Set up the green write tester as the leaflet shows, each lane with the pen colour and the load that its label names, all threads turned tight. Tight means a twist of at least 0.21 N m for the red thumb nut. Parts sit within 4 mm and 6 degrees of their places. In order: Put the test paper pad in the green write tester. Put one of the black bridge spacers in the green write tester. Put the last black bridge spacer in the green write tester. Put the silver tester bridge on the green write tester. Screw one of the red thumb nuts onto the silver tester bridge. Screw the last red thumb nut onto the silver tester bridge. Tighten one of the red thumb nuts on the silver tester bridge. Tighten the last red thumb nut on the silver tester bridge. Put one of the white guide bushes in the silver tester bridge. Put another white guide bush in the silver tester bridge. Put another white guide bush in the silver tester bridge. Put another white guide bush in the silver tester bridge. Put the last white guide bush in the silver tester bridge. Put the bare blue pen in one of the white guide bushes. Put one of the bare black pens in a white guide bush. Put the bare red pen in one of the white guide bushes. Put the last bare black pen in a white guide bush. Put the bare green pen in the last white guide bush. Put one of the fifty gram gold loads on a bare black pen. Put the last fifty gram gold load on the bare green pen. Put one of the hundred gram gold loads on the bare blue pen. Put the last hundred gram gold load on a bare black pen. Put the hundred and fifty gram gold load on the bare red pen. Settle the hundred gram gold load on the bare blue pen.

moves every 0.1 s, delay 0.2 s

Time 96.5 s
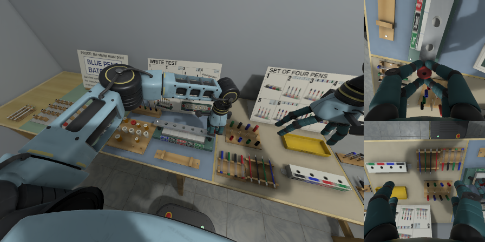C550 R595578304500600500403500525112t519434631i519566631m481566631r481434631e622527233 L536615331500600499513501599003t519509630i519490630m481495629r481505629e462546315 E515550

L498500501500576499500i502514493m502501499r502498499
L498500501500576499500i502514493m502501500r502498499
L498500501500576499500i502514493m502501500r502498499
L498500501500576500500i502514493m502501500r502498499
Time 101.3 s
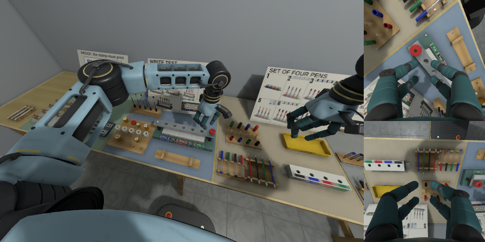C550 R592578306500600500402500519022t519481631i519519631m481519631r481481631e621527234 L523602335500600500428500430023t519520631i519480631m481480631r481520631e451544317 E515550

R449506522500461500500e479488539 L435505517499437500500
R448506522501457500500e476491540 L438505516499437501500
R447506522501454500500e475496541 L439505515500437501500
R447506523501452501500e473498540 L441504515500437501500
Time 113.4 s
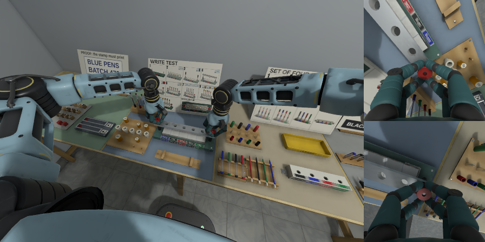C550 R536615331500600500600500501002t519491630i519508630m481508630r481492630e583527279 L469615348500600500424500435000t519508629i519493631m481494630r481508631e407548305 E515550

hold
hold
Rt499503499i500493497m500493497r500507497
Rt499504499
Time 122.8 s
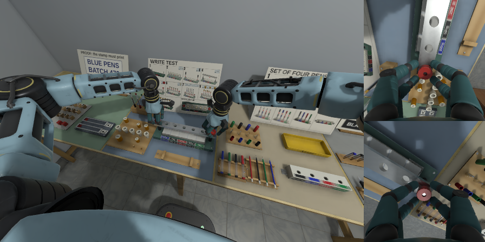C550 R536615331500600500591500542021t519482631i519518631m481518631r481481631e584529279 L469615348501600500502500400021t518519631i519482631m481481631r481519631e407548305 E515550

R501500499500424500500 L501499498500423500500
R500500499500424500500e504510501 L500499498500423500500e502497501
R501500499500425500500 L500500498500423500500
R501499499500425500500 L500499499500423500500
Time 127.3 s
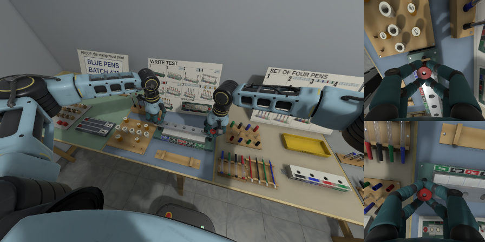C550 R536616331500600500402500522000t519492630i519508630m481510631r481491630e589539280 L470616348500600499555500583006t519511629i519489631m481496630r481508630e407548306 E515550

R501499499500576500500 L500499501501577500500
R501499499500576500500e495491500 L500499501501577500500
R501499499500576500500 L501499501500578500500
R501499499500576500500 L501498501500578500500
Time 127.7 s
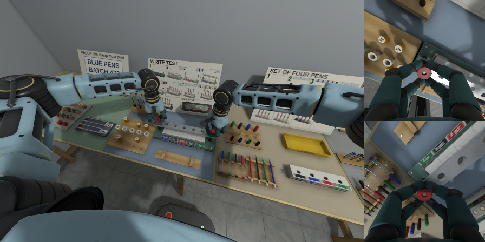C550 R536616331500600500453499588000t519492630i519508630m481510630r481491630e589537280 L469616348500600500599500511006t519511629i519489631m481496630r481508630e407548306 E515550

R501499499500576501500e495490500 L501498501500577499500e503499500
R501499499500576501500 L502499501501577499500
R501499499500575500500 L502499501501577499500
R501499499500575500500e492490500 L502499500501577500500
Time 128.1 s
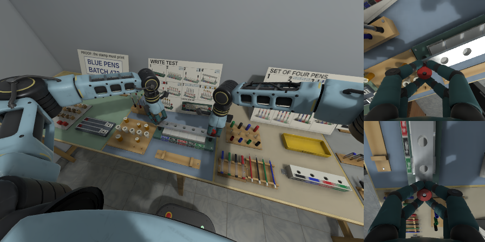C550 R536616331500600500537500593000t519492630i519508630m481509630r481491630e587534280 L469616348500600499571500430005t519512629i519490631m481496630r481508630e407548305 E515550

R501499499500576500500 L502499500500577500500
R501499499501575500500e490486499 L502499500500576500500
R501498499500569500500 L502499499500570500500
R501499499500559500500 L502499499500560500500
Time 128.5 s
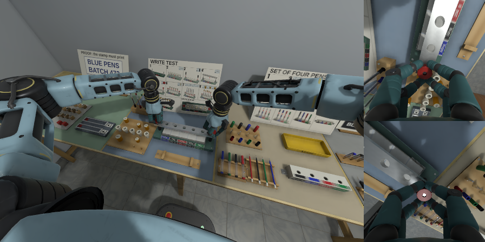C550 R536616331500600500595500532000t519493630i519508630m481509630r481491630e585530280 L469616348500600500491500400005t519512630i519490630m481497630r481508630e407548305 E515550

R501499499500539500500 L502498499500541500500
hold
R501498499500507500500
hold
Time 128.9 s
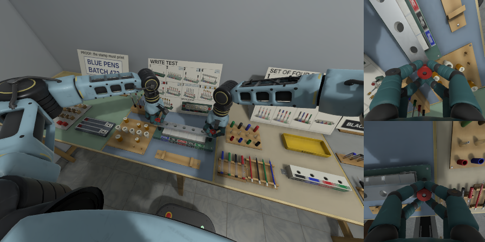C550 R536616331500600500593500463000t519493630i519508630m481509630r481491630e583527279 L469616348500600500428500430005t519512630i519490630m481497630r481508630e407549305 E515550

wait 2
Rt499503498i500492496m500491496r500509496 Lt500496499i500511496m500508496r500491496
R501499499501499500500t499498500i500499499m500498498r500502498 L501499499501499499500t500499500i500504498m500499498r500498498
R501499499501497500500t499492501i500507500m500506500r500494500 L501499499501497499500t500504501i500495500m500489500r500507500e502496501
R501499499501494500500t499490502i500510501m500508501r500491501 L501499498500494500500t500506501i500492500m500486501r500509501e502496501
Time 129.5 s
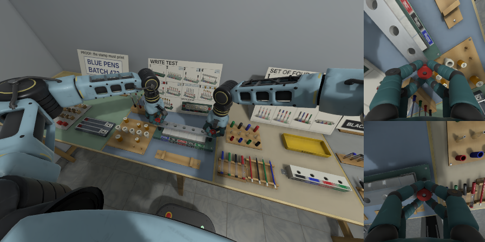C550 R536616331500600500591500458000t519493630i519508630m481509630r481491630e582527279 L469616348500600499424499435006t519512630i519490631m481497630r481508630e407549305 E515550

R500499499500485500500t500490501i500511501m500509501r500491501 L501499499500485500500i500492500m500485502r500510501
R501499499500473500500t500495501i500507501m500506501r500493501e501504501 L501499499500473500500m500489501
R500499499500455500500t500499500i500502500m500502500r500498500 L501499499500455500500m500496500r500503500
R500499498500440500500 L500499498500439500500i500500501m500500501r500500501
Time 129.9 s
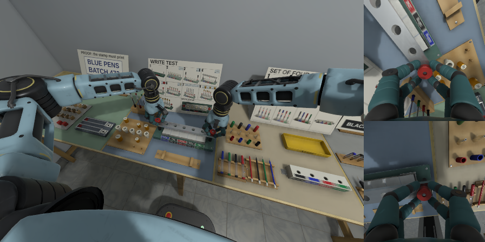C550 R536616331500600501593501464017t518483631i519516631m481516631r481484631e583527279 L469616348500600500428500430017t519517631i519484631m481485631r481516631e407548305 E515550

R500500498500430500500e507513502 L500499498500429500500m500502500r500499500
R501500498500426500500 L500499499500424500500
R501500499500425500500e506511501 L500499499500423500500
R501500499500425500500 L500500499500423500500
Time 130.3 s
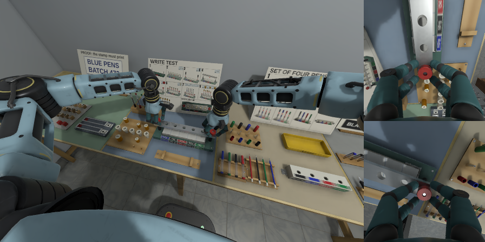C550 R536616331500600500597500523021t518482631i519518631m481518631r481481631e585530279 L469615348500600500480500402020t519518631i519482631m481481631r481519631e407548305 E515550

R501500499501425500500 L500500498500423500500e502496501
R501500499500425500500 L501499498500423500500
R500499499500424500500e504510501 L501499499500423500500
R501499499500424500500 L501499499500423500500
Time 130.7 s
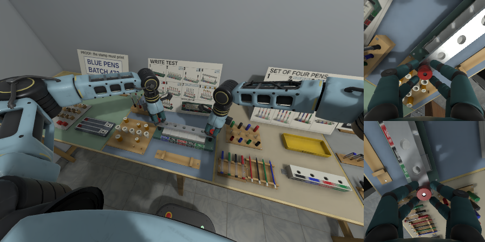C550 R536616331500600500547500589021t518482631i519518631m481518631r481481631e587533279 L469616348500600500563500422020t519518631i519482632m481482631r481518631e407548305 E515550

R500500499500424500500e502508501 L500499499500423500500
R500500499500424500500 L500499499500423500500
R500500498500424500500 L501499499500423500500
R500499498500424500500e502509501 L501499499500423500500
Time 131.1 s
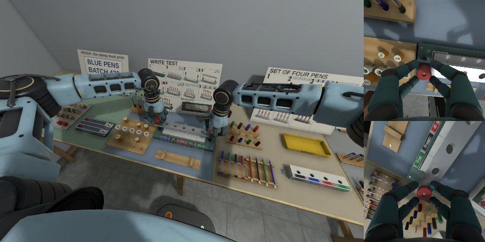C550 R536616331500600500462500593021t518482631i519518631m481518631r481481631e589537280 L469616348500600500600500499020t519518631i519482632m481482631r481518631e407548305 E515550

R501499498500425500500 L501499499500423500500
R501499499501425500500e501505500 L501499498500423500500e501497502
R501500499501425500500 L500499498500423500500
R500500499501424500500 L500499499499423500500
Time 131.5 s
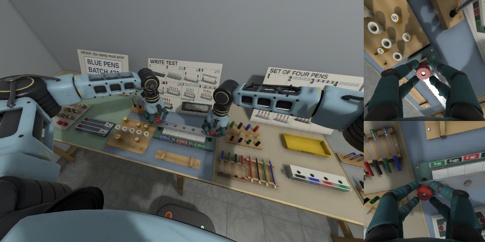C550 R536616331500600500405500531021t518482631i519518631m481518631r481481631e590539280 L469616348500600500564500577020t519518631i519482632m481482631r481518631e407548305 E515550

R500500499500424499500e500507501 L500500499499423500500
R500500499500424499500 L501500499499423500500
R500499499500424499500e499504501 L501500499500423500500
R501499499500424500500 L501499499500423500500e502497501
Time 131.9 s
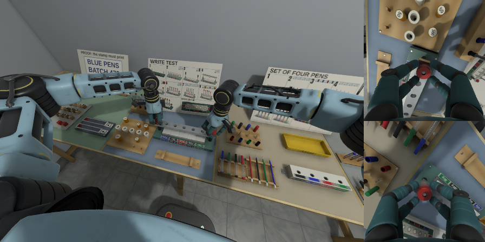C550 R536616331500600500415500448021t518482631i519518631m481518631r481481631e591542280 L469615348500600500482500598020t519518631i519482632m481482631r481518631e407547305 E515550

R501499498500424500500 L500499499500423500500
R501499499500426500500e501505500 L500499499500424500500
R500500499501432500500 L500499499500430500500
R501500499501442500500 L500499499500440500500
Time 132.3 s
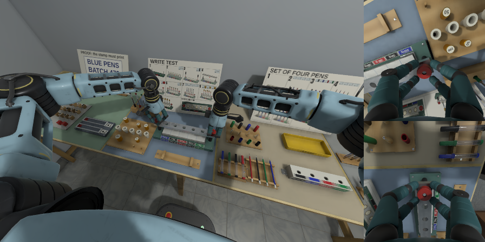C550 R536616331500600500485500401021t518482631i519518631m481518631r481481631e591543280 L469615348500600500412500548020t519518631i519482632m481482631r481518631e407547305 E515550

R501500499500461500500 L501499498500460500500
R501499498500479500500 L501499498500479500500
hold
L500499499
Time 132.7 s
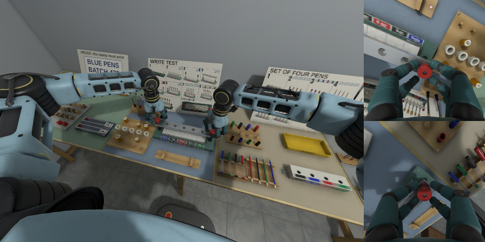C550 R536616331500600500551500414021t518482631i519518631m481518631r481481631e591545280 L469615348500600500402500479020t519518631i519482632m481482631r481518631e407546305 E515550

hold
hold
hold
Rt500505500i500496500m500495500r500505500 Lt500495500i500506499m500505500r500495500
R500500499500501500500 L501499499500501500500
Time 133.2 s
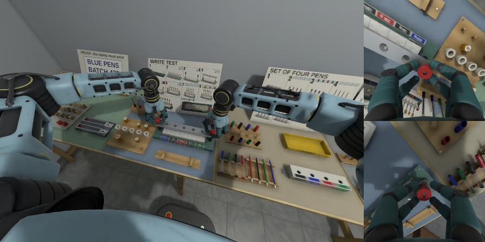C550 R536616331500600500557500418021t518482631i519518631m481518631r481481631e592545280 L469615348500600500404500473020t519518631i519482632m481482631r481518631e407547305 E515550

R500500499500503500500t500505500i500496500r500505500 L501499499500503500500t500495500i500506500m500505500
R500500499500506500500t500505500i500496500m500495500r500505500e498498501 L500500499500506500500t500495500i500505500m500505500r500495500
R501499499500515500500t500505500i500496500m500495500r500505500 L500500499500515500500t499500500i500505500m500505500r500495500
R501499499500527500500t500501500i500496500r500505500 L500500499500527500500t500501500i500500499m500505500
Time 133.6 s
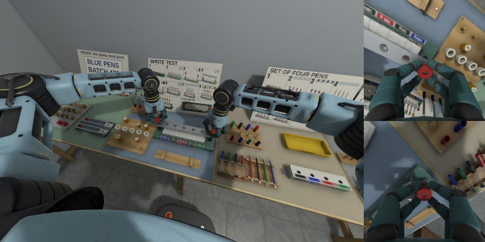C550 R536616331500600500556500417012t518487631i519514631m481514631r481486631e591545280 L469615348500600500403500475010t519514631i519487631m481487631r481513631e407547305 E515550

R501499499500544500500i500496501m500501500r500499500e499498500 L501499499500545500500i500500499m500505500
R501500499500559500500i500496501r500499500 L500499499500560500500m500505500r500501500
R501500499500568500500t500507497i500494497m500491496r500508496e498494500 L501499499500571500500t500497499i500505499m500503499r500496499e502500501
R500500499500572500500t500513495i500487493m500482492r500518492 L500499499501575500500t500491496i500515494m500508495r500488494
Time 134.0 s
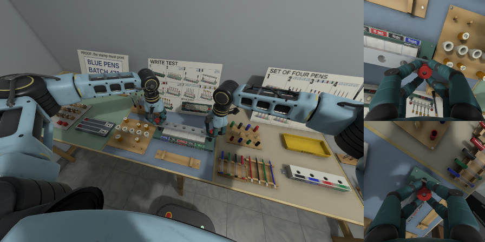C550 R536616331500600500524500403006t518488631i519510631m481512632r481489631e591544280 L469616348500600500400500509011t519514631i519487631m481492631r481510631e407547305 E515550

R500499499500573500500t500516493i500481488m500475488r500523488 L500499498501577500500t500486494i500523489m500515491r500480490
R500499499500574500500i500482490e498495500 L500499499501577500500t500486493i500525487m500517489r500479488
R501499499500574500500 L500499499501578500500t499488495m500518490r500481490
R501499499500574500500r500520489e498494500 L500499499501577500500t499490496i500522488
